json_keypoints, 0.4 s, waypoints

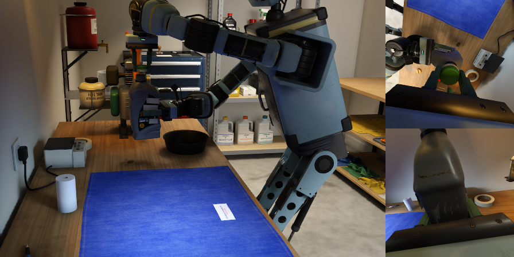R 576 71 969, 94 33 -1, 33 -94 2, 55. L 579 82 1136, 1 -2 -100, 95 30 0, 41. Base. Camera 413 1581 1353, -2 -96 -29, -100 1 2
{"right": {"points": [463.0, 31.8, 970.8, 563.9, 106.8, 968.2, 588.7, 35.6, 969.7]}, "left": {"points": [577.4, 83.7, 1255.7, 607.9, 91.1, 1135.9, 549.3, 72.7, 1135.6]}, "base": [0.0, 0.0, 0.000]}

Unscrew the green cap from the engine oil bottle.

{"right": {"points": [462.7, 31.3, 973.1, 564.5, 103.7, 970.9, 587.5, 37.7, 972.4]}, "left": {"points": [537.2, 178.2, 1247.5, 574.8, 157.9, 1132.4, 523.8, 151.0, 1128.6]}, "base": [0.0, -0.1, 0.000]}
